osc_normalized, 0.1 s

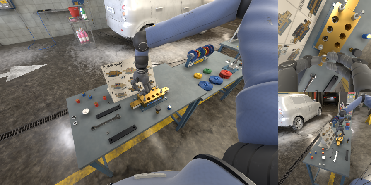R 653 -176 137, 0 1 -100, -76 -65 0, 13, tips 0 -21 160, 15 15 160, -15 15 161. Base. Head -15 46. Camera 134 -26 696, 67 -18 -72, -26 -97 0

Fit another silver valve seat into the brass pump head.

[-0.022, -0.067, -0.001, 0.004, 0.003, -0.102, 1.00, 0.000, 0.000, 0.000, 0.000, 0.000, 0.000, 0.000, 0.000, 0.000, 0.000, 0.000, 0.000, 0.000, 0.000]
